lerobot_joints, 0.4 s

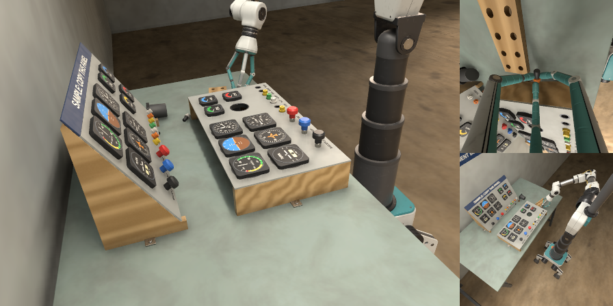R joints 54 73 -83 108 -112 43 79, 470 -267 853, 34 24 -91, -75 65 -11, 13, tips 0 -11 198, 11 7 199, -14 6 199. Torso joints 461. Base. Camera 733 1030 1392, -14 -84 -53, -97 21 -8
{"j1.pos": 53.8, "j2.pos": 73.0, "j3.pos": -82.9, "j4.pos": 108.2, "j5.pos": -112.3, "j6.pos": 42.7, "j7.pos": 79.3, "grip.pos": 7, "thumb_x.pos": 0.0, "thumb_y.pos": -10.6, "thumb_z.pos": 197.7, "index_x.pos": 10.8, "index_y.pos": 7.4, "index_z.pos": 199.0, "middle_x.pos": -13.8, "middle_y.pos": 6.1, "middle_z.pos": 198.7, "t1.pos": 461.5, "forward.pos": 0.0, "left.pos": 0.0, "turn_left.pos": 0.0}

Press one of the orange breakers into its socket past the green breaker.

{"j1.pos": 60.7, "j2.pos": 70.7, "j3.pos": -83.0, "j4.pos": 106.9, "j5.pos": -104.5, "j6.pos": 57.8, "j7.pos": 47.7, "grip.pos": 0, "thumb_x.pos": 0.0, "thumb_y.pos": 1.4, "thumb_z.pos": 193.7, "index_x.pos": -8.2, "index_y.pos": -6.1, "index_z.pos": 190.1, "middle_x.pos": 5.5, "middle_y.pos": -1.0, "middle_z.pos": 191.2, "t1.pos": 461.2, "forward.pos": -0.2, "left.pos": 0.1, "turn_left.pos": 0.0}
